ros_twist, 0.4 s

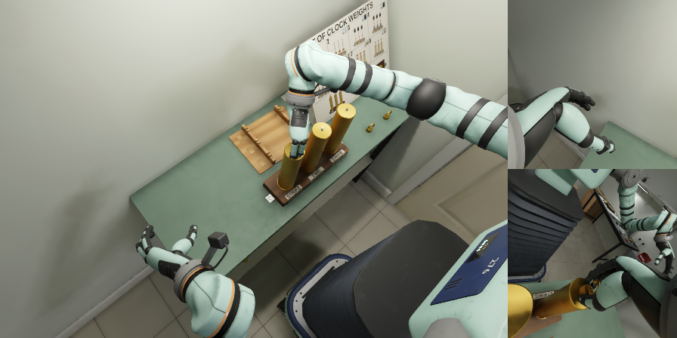R 479 3 245, 0 1 -100, -66 75 1, 18, tips 13 24 104, 20 55 105, 5 55 105. L 469 351 321, 63 -44 -64, -58 -82 0, 66, tips 13 0 105, 20 -79 106, 5 -79 105. Base. Camera 265 337 866, 34 -31 -89, -65 -76 2

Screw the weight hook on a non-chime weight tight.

right_twist: {linear: {x: 0.002, y: 0.001, z: 0.001}, angular: {x: 0.01, y: 0.00, z: 0.30}}
right_gripper: {position: 0.015}
right_thumb: {thumb_x: 0.001, thumb_y: -0.009, thumb_z: 0.000}
right_index: {index_x: 0.000, index_y: -0.009, index_z: 0.000}
right_middle: {middle_x: 0.000, middle_y: -0.005, middle_z: 0.000}
left_twist: {linear: {x: 0.000, y: 0.000, z: 0.000}, angular: {x: 0.00, y: 0.00, z: 0.00}}
left_gripper: {position: 0.066}
left_thumb: {thumb_x: 0.000, thumb_y: 0.000, thumb_z: 0.000}
left_index: {index_x: 0.000, index_y: 0.000, index_z: 0.000}
left_middle: {middle_x: 0.000, middle_y: 0.000, middle_z: 0.000}
cmd_vel: {linear: {x: 0.000, y: 0.000}, angular: {z: 0.000}}
